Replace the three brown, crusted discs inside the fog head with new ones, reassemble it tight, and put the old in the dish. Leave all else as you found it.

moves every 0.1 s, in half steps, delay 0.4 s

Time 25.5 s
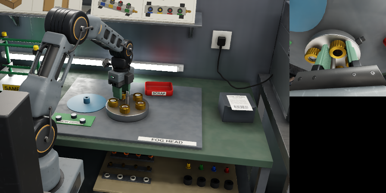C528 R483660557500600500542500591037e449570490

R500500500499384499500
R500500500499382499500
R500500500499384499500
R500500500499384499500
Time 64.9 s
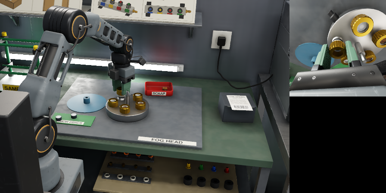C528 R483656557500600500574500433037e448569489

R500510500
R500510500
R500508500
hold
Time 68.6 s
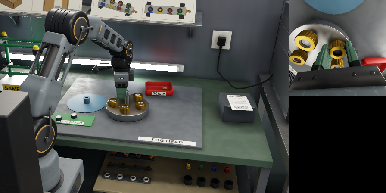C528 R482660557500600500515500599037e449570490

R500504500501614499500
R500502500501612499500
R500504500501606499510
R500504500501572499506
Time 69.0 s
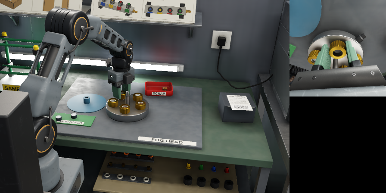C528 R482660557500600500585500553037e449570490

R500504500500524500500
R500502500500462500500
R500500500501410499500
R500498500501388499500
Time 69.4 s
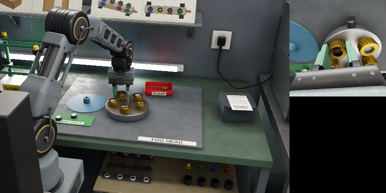C528 R482660557500600500599500484037e449570490

R500498500500386500500
R500500500499384499500
R500500500499384499500
R500500500500384500500
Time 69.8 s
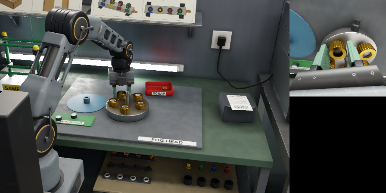C528 R482661557500600500593500536043e449570490

R500500500500384500500
R500500500500384500500
R500500500500384500500
R501500499499384499500
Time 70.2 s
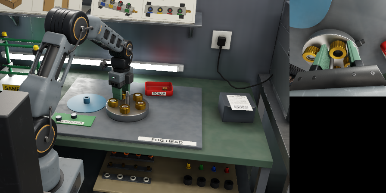C528 R482661557500600500532500595043e449570490

R500500500499384499500
R500500500500384500500
R500500500499386501500
R500500500499386499500
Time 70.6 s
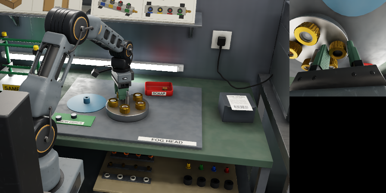C528 R483661557500600500447500585043e449570490

R500500500500384500500
R500498500500384500500
R500500500500384500500
R500500500499384499500
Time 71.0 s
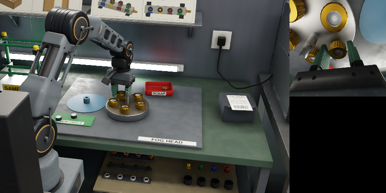C528 R482661557500600500401500514043e449570490

R500500500499386499500
R500500500500384500500
R500500500500384500500
R500500500500384500500
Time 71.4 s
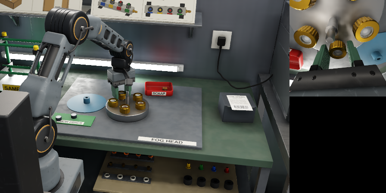C528 R482661557500600500426500432043e449570490

R500500500500386500500
R500500500500386500500
R500500500500390500483
R500500500500426500500
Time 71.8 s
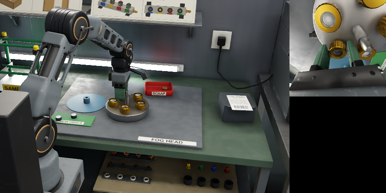C528 R482661557500600500505500400043e449570490

R500500500500466500500
hold
hold
hold
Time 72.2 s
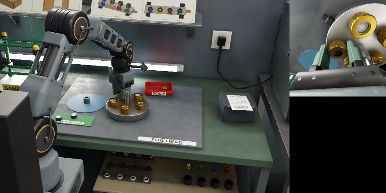C528 R482661557500600500571500430043e449570490

hold
hold
R500500500500548500500
R500500500500598500500
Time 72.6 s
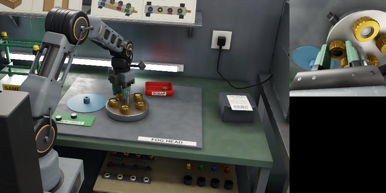C528 R482661557500600500574500433037e449570490

R500500500500614500500
R500500500500616500500
R500500500500616500500
R500500500500616500500
R500500500500616500500
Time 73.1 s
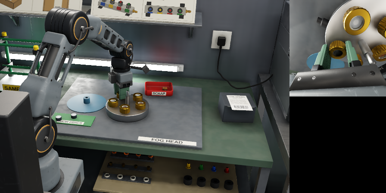C528 R482661557500600500526500403037e449570490

R500500500500616500500
R500500500500616500500
R500500500500616500500
R500500500501616499500
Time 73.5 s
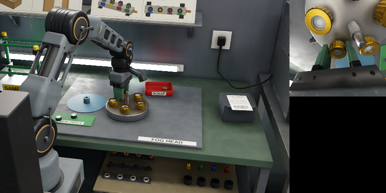C528 R482661557500600500442500419037e449570490

R500500500501616499500
R500500500501616499500
R500500500501616499500
R500500500501616499500
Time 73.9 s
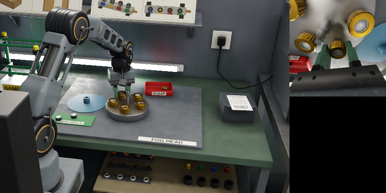C528 R482661557500600500400500492037e449570490

R500500500500616500500
R500500500500616500500
R500500500500616500500
R500500500500616500500
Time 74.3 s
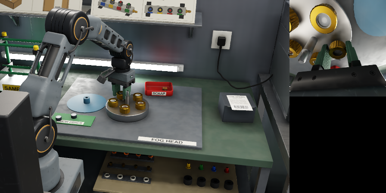C528 R483661557500600500431500572037e449570490

R500500500500614500500
R500500500501616499500
R500500500501616499500
R500500500503616500500
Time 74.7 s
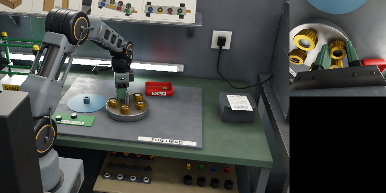C528 R483661557500600500511500599037e449570490

R500500500503616500500
R500500500501616499500
R500500500500608500510
R500500500500574500506
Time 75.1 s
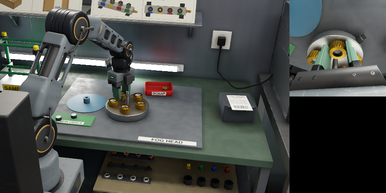C528 R482661557500600500584500555037e449570490

R500500500501526499500
R500500500500462500500
R500500500500410500500
R500500500500388500500
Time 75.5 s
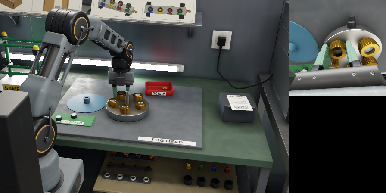C528 R482661557500600500599500484037e449570490

R500500500499384499500
R500500500499384499500
R500500500500384500500
R500500500500384500500
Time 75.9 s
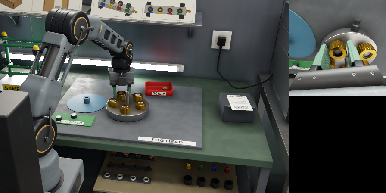C528 R482661557500600500593500536043e449570490

R500500500500384500500
R500500500500386500500
R500500500500384500500
R500500500499384499500
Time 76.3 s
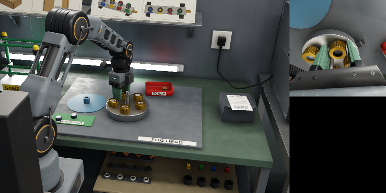C528 R483661557500600500531500595043e449570490

R500500500499384499500
R500500500500384500500
R500500500500384500500
R500498500499384499500
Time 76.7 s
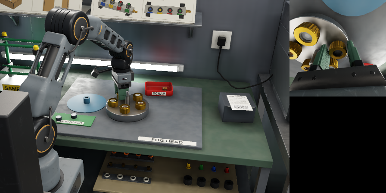C528 R482661557500600500447500585043e449570490

R500498500499384499500
R500500500500384500500
R500500500500384500500
R500500500499384499500
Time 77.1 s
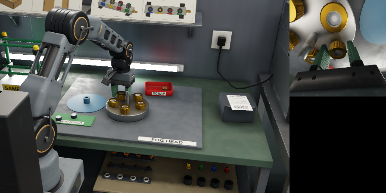C528 R482661557500600500401500513043e449570490

R500500500499384499500
R500500500500386500500
R500500500500386500500
R500500500499384499500
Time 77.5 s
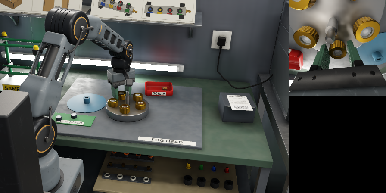C528 R482661557500600500427500432043e449570490

R500500500499384499500
R500500500500384500500
R500500500500392500483
R500500500500428500500
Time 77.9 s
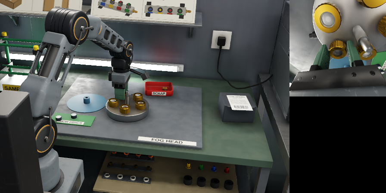C528 R482661557500600500505500400043e449570490

R500500500500466500500
hold
R500500500500498500500
hold
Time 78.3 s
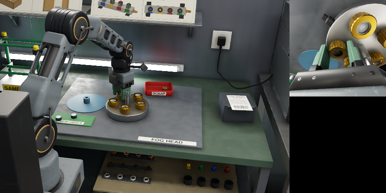C528 R482661557500600500571500430038e449570490

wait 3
R500500500500548500500
R500500500500598500500
R500500500500614500500
R500500500500616500500
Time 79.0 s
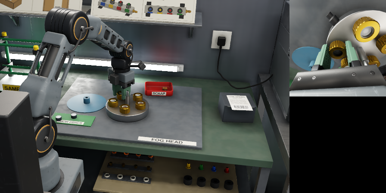C528 R482661557500600500574500433037e449570490

R500500500501614501500
R500500500501616501500
R500500500501616501500
R500500500501616501500
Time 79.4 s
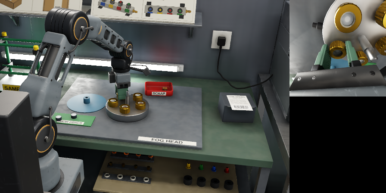C528 R482661557500600500504500400037e449570490

R500500500501616499500
R500500500501616499500
R500500500501616499500
R500500500501616499500
